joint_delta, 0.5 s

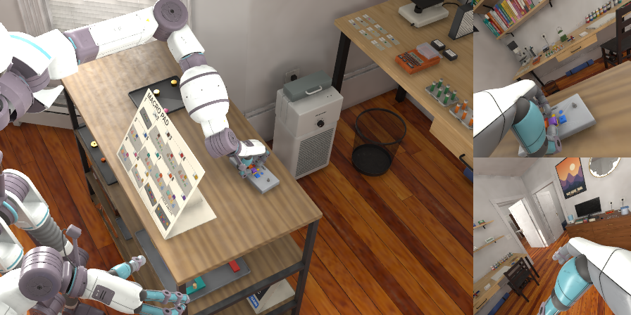R joints 49 71 -13 123 -114 61 -91, 653 -322 512, 41 70 -58, 88 -48 4, 119, tips 21 -14 152, 30 130 154, 6 130 155. L joints 99 58 -120 103 41 -78 124, 661 440 32, 4 6 -100, -50 -86 -7, 15, tips 24 -33 133, 26 -83 135, 9 -54 92. Torso joints 552. Base. Camera 990 -926 1702, -18 63 -75, 95 30 2

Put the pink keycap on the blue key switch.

R500500500502499501502500t500500500 L547574502559499509457499t500499500i500500500m500500500 B500500500
